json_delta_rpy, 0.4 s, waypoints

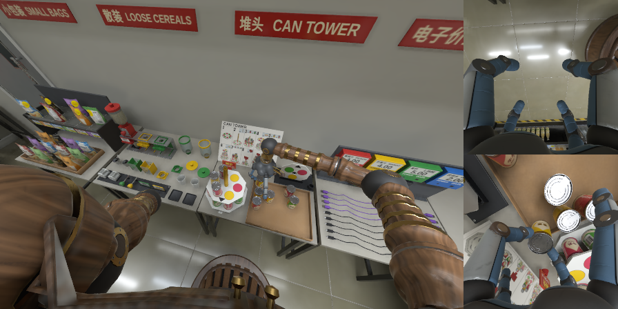R 643 -40 116, 0 0 -100, -29 96 0, 46, tips 0 -33 177, 127 0 172, 0 32 177, -126 0 172. L 79 782 27, 0 0 -100, 64 -77 0, 120, tips 0 70 179, 69 0 179, 0 -69 179, -69 0 179. Base. Camera 111 20 934, 63 15 -76, 23 -97 0

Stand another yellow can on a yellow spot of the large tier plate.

{"right": {"position": {"x": 23.4, "y": 17.7, "z": 34.8}, "rotation": {"roll": -0.1, "pitch": 0.0, "yaw": -16.1}, "grip": 0.16, "thumb": {"thumb_x": 0.0, "thumb_y": 16.8, "thumb_z": -8.5}, "index": {"index_x": -9.2, "index_y": 0.0, "index_z": 4.4}, "middle": {"middle_x": 0.2, "middle_y": -24.8, "middle_z": -12.6}, "ring": {"ring_x": 9.1, "ring_y": 0.0, "ring_z": 4.7}}, "left": {"position": {"x": 0.2, "y": 0.1, "z": -0.5}, "grip": 0.62, "thumb": {"thumb_x": 0.0, "thumb_y": -0.2, "thumb_z": 0.0}, "index": {"index_x": 0.4, "index_y": 0.0, "index_z": 0.0}, "middle": {"middle_x": 0.0, "middle_y": -0.4, "middle_z": 0.0}, "ring": {"ring_x": -0.4, "ring_y": 0.0, "ring_z": 0.0}}, "base": {"forward": -0.1, "left": 0.0, "turn_left": 0.0}}
